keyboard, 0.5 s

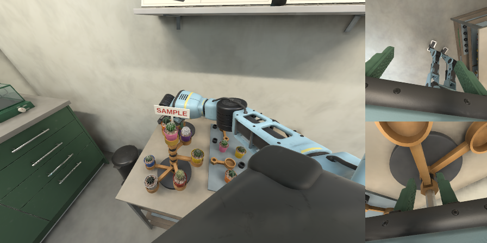R -21 513 581, 25 93 28, -74 -1 68, 38. L -472 170 -78, 0 100 0, 68 0 73, 110. Base. Head -32 40. Camera 590, 0 64 77, 100 0 0

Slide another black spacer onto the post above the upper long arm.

R> d51 r40 s53 k8 e11 j8 z3
